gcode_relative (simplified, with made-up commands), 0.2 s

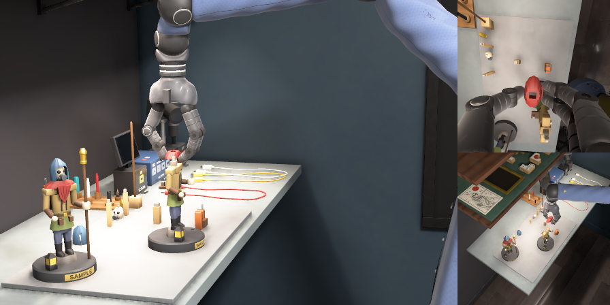R 874 -199 203, 1 0 -100, -95 -30 -1, 32, tips 0 -29 176, 15 26 178, -15 27 178. Base. Camera -165 1153 548, 54 -82 -20, -84 -55 -2

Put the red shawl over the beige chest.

G91 G1 X-27.0 Y26.7 Z28.8 A0.0 B0.0 C0.0 S17.8
